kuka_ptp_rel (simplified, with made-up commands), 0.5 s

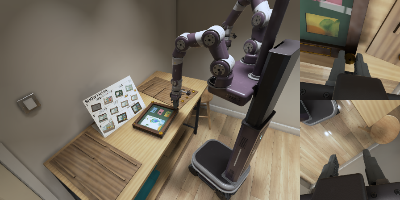R joints 18 0 23 126 1 31 -98, 314 -268 317, 1 0 -100, 98 -18 1, 50. L joints 14 26 67 84 -4 3 10, 329 258 71, 0 0 -100, 36 -93 0, 22. Torso joints 840. Base. Camera -336 969 870, 65 -46 -60, -63 -77 -9

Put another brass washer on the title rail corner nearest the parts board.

R: PTP_REL {A1 -0.01, A2 0.81, A3 -1.36, A4 0.80, A5 0.00, A6 -0.26, A7 0.01}
L: PTP_REL {A1 0.09, A2 0.17, A3 4.24, A4 -4.68, A5 0.26, A6 0.27, A7 -0.34}
L: GRIP(15.7)
